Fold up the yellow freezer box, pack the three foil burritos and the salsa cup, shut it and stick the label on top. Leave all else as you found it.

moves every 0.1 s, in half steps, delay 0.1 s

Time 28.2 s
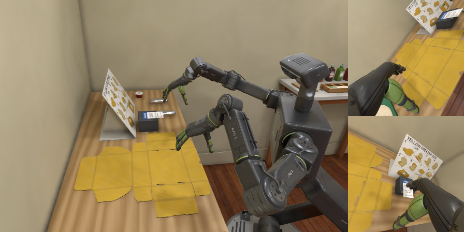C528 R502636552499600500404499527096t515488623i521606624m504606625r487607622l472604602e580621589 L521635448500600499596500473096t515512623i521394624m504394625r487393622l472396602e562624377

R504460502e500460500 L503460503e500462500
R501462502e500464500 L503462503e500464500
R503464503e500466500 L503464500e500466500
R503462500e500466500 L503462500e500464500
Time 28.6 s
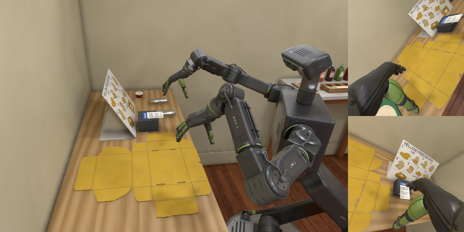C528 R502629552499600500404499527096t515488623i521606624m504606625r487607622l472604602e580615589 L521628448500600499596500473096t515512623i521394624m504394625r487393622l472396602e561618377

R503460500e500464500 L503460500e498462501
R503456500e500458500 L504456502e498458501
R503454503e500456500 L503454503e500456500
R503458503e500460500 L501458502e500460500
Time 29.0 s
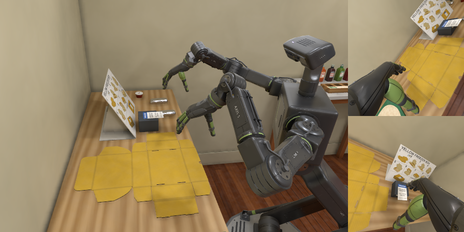C528 R502618552499600500404499527096t515488623i521606624m504606625r487607622l472604602e580603589 L521618448500600499596500473096t515512623i521394624m504394625r487393622l472396602e561607377

R504460502e500462500 L503458500e500462500
R503460500e500462500 L504460502e500462500
R504458502e500462500 L504458502e500460500
R504458502e500462500 L503458500e498462501
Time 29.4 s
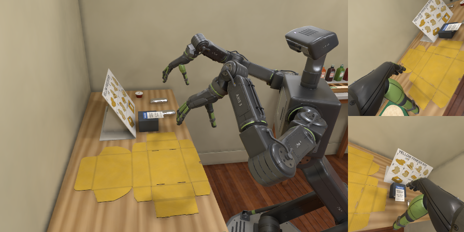C528 R502610552499600500404499527096t515488623i521606624m504606625r487607622l472604602e580595589 L522609448500600499596500473096t515512623i521394624m504394625r487393622l472396602e562598377

R503458503e500460500 L503456500e498460501
R501458502e500460500 L503458503e498458501
R503456500e499458498 L503456503e498456501
R503454500e499458498 L504454502e498458501
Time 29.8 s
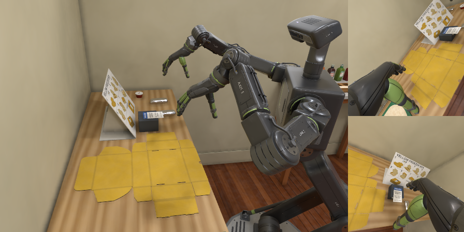C528 R502600552499600500404500527096t515488623i521606624m504606625r487607622l472604602e580585589 L521600448500600499596499473096t515512623i521394624m504394625r487393622l472396602e561589377

R504458502e500460500 L504458502e500458500
R504466502e501464502 L504466502e503462497
R504478502e500476503 L503476500e503472497
R504488502e498488501 L503488500e500490500
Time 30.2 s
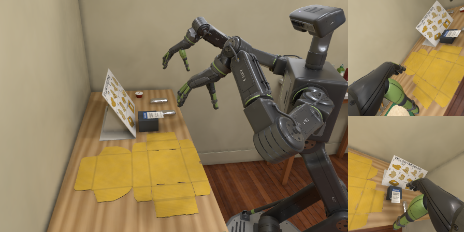C528 R502594552500600500404499527096t515488623i521606624m504606625r487607622l472604602e580579590 L522593448500600499596500473096t515512623i521394624m504394625r487393622l472396602e562582377

Le498498501
hold
hold
hold
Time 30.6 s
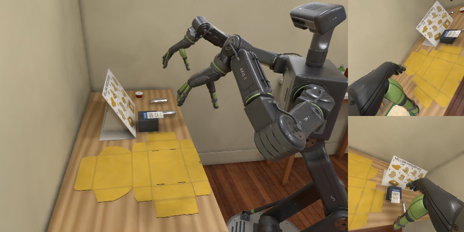C528 R502593552499600500404499527096t515488623i521606624m504606625r487607622l472604602e581577590 L521593447500600499596499473096t515512623i521394624m504394625r487393622l472396602e562581376

hold
B500499505
B499496516
B499493532
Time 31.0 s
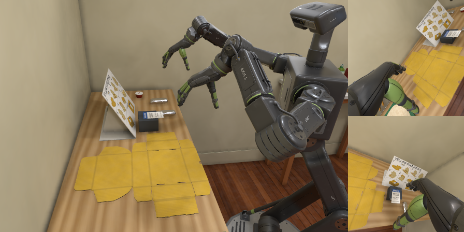C528 R501593550500600500403500525096t515488623i521606624m504606625r487607622l472604602e579577589 L522593446500600499597499475096t515512623i521394624m504394625r487393622l472396602e565581376

B499490547
B499487558
B498485565
B498484569
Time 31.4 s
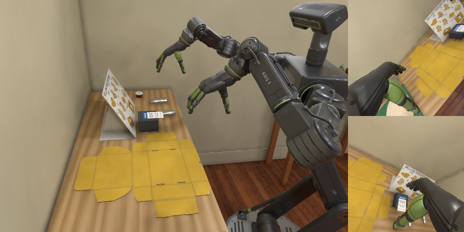C528 R495593531499600500400500508096t515488623i521606624m504606625r487607622l472604602e564577583 L533592432500600499600500492096t515512623i521394624m504394625r487393622l472396602e586581370

B499485567
R501498502 B499486562
B499489553
B499491541
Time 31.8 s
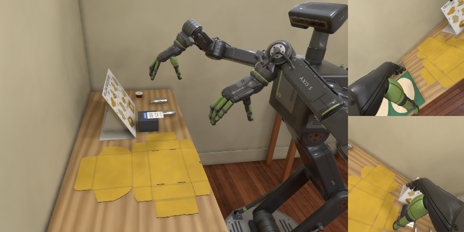C528 R491593509500600500401500489096t515488623i521606624m504606625r487607622l472604602e549577573 L547592419500600499599500511096t515512623i521394624m504394625r487393622l472396602e612581368

B499494526
hold
hold
hold
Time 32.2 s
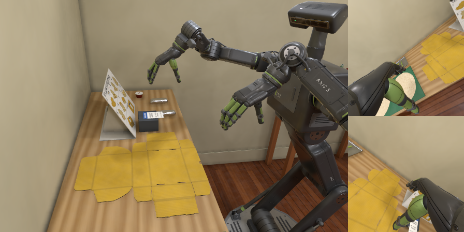C528 R491593503500600500401499484096t515488623i521606624m504606625r487607622l472604602e546577570 L551592416500600499599500516096t515512623i521394624m504394625r487393622l472396602e618581368

hold
hold
hold
hold
R503498500497500500500
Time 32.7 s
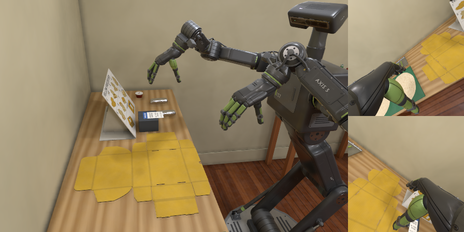C528 R490593503499600500401499484096t515488623i521606624m504606625r487607622l472604602e546577570 L551592416501600499599500516096t515512623i521394624m504394625r487393622l472396602e618581368

R505500496493500498500
R505502490489502496500
R507502484482504494500e501502504
R510502478474504491500e501502507
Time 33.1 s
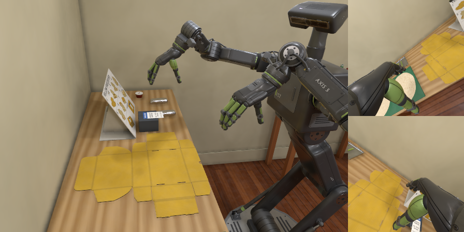C528 R491594501502600493401501485096t515488623i521606624m504606625r487607622l472604602e546578571 L551592416501600499599500516096t515512623i521394624m504394625r487393622l472396602e618581368

R514500473468506487500e501508507
R516500466463508484500e501510507
R517496462456510479500e502514512
R520492459451512476500e502516514
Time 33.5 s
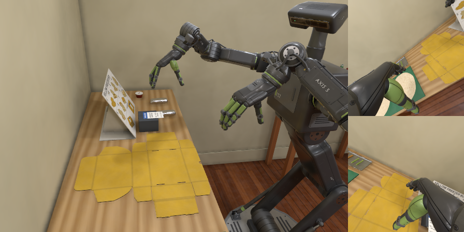C528 R494594494510595472401507489096t515488623i521606624m504606625r487607622l472604602e546580572 L551593416501600499599500516096t515512623i521394624m504394625r487393622l472396602e618581368

R523484457446514470500e503518516
R526474457439516462500e504520517
R524466461437520457500e504520517
R523452465433522449500e506522519
